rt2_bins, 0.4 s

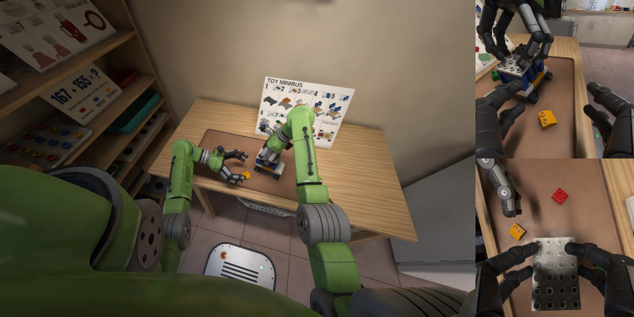R 547 11 112, 7 32 -94, 98 -22 0, 32, tips 18 -28 139, 18 20 135, -18 38 139, -18 -38 138. L 451 93 102, 13 -92 -36, -99 -14 0, 88, tips 18 52 147, 18 -51 147, -18 -52 146, -18 52 146. Base. Head 15 56. Camera 102 20 697, 54 15 -83, 26 -96 0

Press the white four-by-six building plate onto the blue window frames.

0 128 128 128 128 128 128 141 128 129 126 128 128 128 128 127 127 128 129 127 128 128 128 128 128 128 77 128 128 128 128 128 128 128 128 128 128 128 128 128 128 128 128 128
